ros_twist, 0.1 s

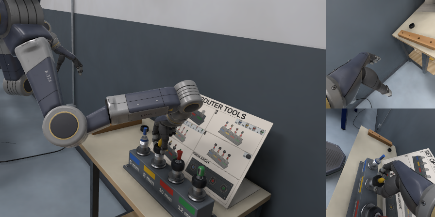R 438 -386 141, 0 0 -100, 34 94 0, 34, tips 15 21 125, 24 71 126, 6 70 125, -10 43 56, -22 42 51. L 383 339 219, 0 0 -100, -98 19 0, 96, tips 15 12 123, 21 -106 124, 4 -106 125, -13 -107 122, -28 -104 102. Base. Camera -28 -929 529, 61 72 -34, 78 -61 11

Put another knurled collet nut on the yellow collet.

right_twist: {linear: {x: 0.003, y: 0.007, z: -0.012}, angular: {x: 0.00, y: 0.00, z: 0.00}}
right_gripper: {position: 0.020}
right_thumb: {thumb_x: 0.000, thumb_y: 0.000, thumb_z: 0.000}
right_index: {index_x: 0.000, index_y: 0.000, index_z: 0.000}
right_middle: {middle_x: 0.000, middle_y: 0.000, middle_z: 0.000}
right_ring: {ring_x: 0.000, ring_y: 0.000, ring_z: 0.000}
right_little: {little_x: 0.000, little_y: 0.000, little_z: 0.000}
left_twist: {linear: {x: 0.000, y: 0.000, z: 0.000}, angular: {x: 0.00, y: 0.00, z: 0.00}}
left_gripper: {position: 0.096}
left_thumb: {thumb_x: 0.000, thumb_y: 0.000, thumb_z: 0.000}
left_index: {index_x: 0.000, index_y: 0.000, index_z: 0.000}
left_middle: {middle_x: 0.000, middle_y: 0.000, middle_z: 0.000}
left_ring: {ring_x: 0.000, ring_y: 0.000, ring_z: 0.000}
left_little: {little_x: 0.000, little_y: 0.000, little_z: 0.000}
cmd_vel: {linear: {x: 0.000, y: 0.000}, angular: {z: 0.00}}
